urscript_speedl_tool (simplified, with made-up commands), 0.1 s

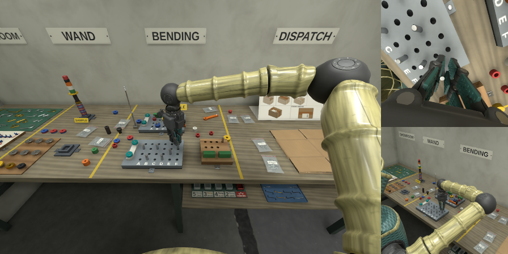R -73 463 518, -1 100 1, 72 0 70, 10. Base. Head 7 37. Camera 1322, 0 60 80, 100 0 0

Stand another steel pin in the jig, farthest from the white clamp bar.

speedl(in_tool([0.000, 0.002, 0.013, 0.00, 0.00, 0.00]), a=5)
rq_move(255)
set_base([0.000, 0.000, 0.00])
set_head([0.00, 0.00])
